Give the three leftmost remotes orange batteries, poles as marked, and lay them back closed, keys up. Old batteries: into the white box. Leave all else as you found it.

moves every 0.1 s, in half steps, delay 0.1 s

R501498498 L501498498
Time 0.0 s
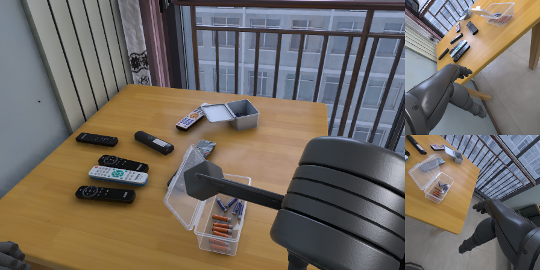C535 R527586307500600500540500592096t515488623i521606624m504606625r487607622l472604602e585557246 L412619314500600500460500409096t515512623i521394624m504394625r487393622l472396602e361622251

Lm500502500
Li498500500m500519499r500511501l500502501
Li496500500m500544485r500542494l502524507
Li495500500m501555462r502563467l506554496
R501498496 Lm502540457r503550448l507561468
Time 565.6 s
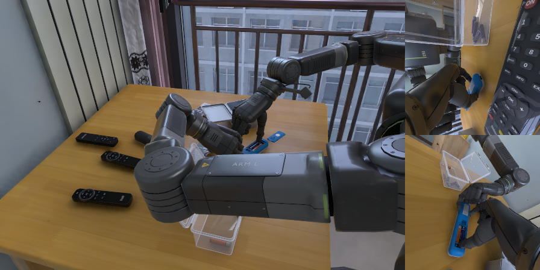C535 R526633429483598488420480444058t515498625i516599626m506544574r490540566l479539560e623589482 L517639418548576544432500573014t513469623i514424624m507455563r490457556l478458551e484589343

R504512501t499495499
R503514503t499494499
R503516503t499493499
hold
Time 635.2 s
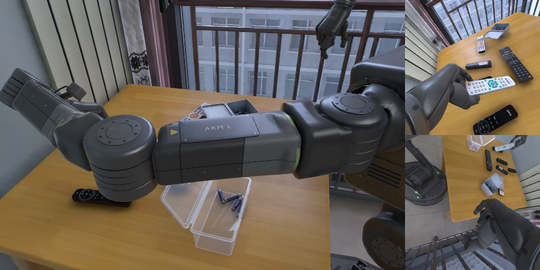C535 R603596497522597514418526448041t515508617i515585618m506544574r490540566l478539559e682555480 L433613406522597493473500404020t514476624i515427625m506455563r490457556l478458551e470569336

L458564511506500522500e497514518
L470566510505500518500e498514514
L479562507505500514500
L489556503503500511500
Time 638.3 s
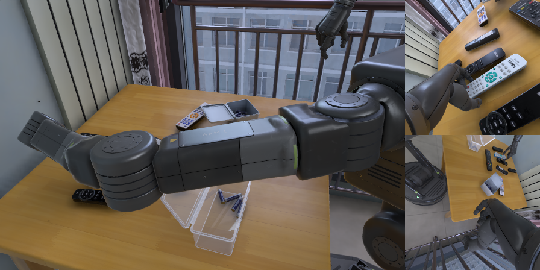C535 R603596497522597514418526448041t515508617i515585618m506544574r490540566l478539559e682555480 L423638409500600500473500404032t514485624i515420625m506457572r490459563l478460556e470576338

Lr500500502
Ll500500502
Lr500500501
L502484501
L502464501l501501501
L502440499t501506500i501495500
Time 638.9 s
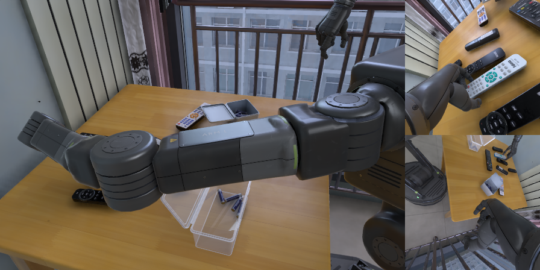C535 R603596497522597514418526448041t515508617i515585618m506544574r490540566l478539559e682555480 L423638409500600500473500404032t514486624i515420625m506456574r490460566l478460559e470576338

L502426499t501511500i501489500
L502416499t500516500i500485500
L504412501t500517500i500483500e501468498
L502408501t500516498i500485498
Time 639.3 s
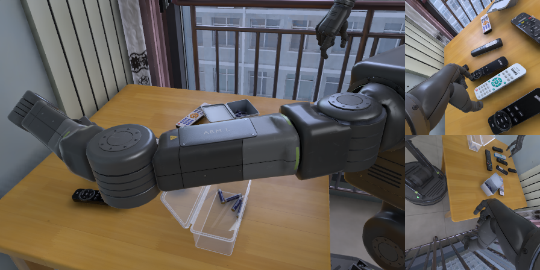C535 R603596496522597514418526448041t515508617i515585618m506544574r490540566l478539559e682555480 L423624409500600500473500404048t515496625i515410626m506456574r490460566l479461560e470572336

L502406499
L502424499
L502460499
Lt500501500
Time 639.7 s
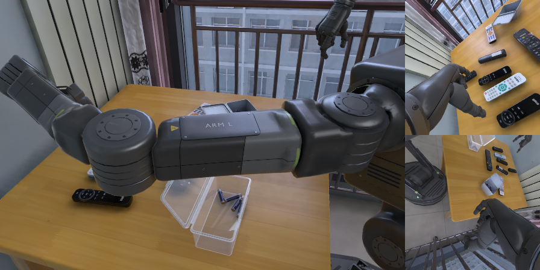C535 R603596497522597514418526448041t515508617i515585618m506544574r490540566l478539559e682555480 L423607409500600500473500404071t515511623i515395624m506456574r490460566l479461560e470566337

L502498501
hold
hold
hold
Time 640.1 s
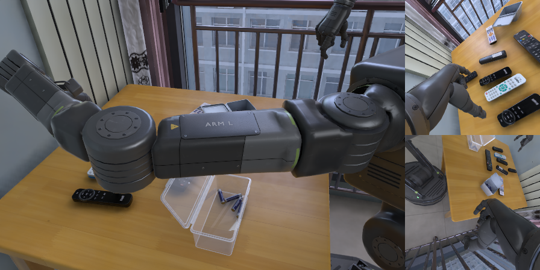C535 R603596497522597514418526448041t515508617i515585618m506544574r490540566l478539559e682555480 L423606409500600500473500404072t515512623i515395624m506456574r490460566l479461560e470566337

hold
hold
hold
hold
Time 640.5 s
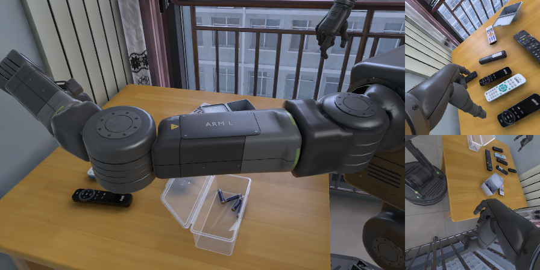C535 R603596497522597514418526448041t515508617i515585618m506544574r490540566l478539559e682555480 L423606409500600500473500404072t515512623i515395624m506456574r490460566l479461560e470566337

hold
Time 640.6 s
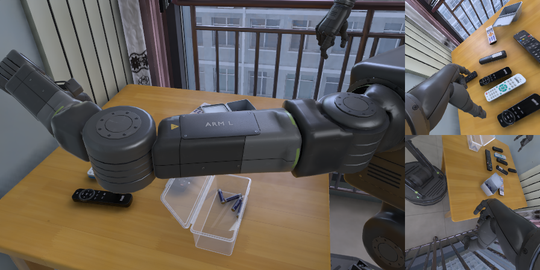C535 R603596497522597514418526448041t515508617i515585618m506544574r490540566l478539559e682555480 L423606409500600500473500404072t515512623i515395624m506456574r490460566l479461560e470566337

hold
hold
hold
hold
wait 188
done
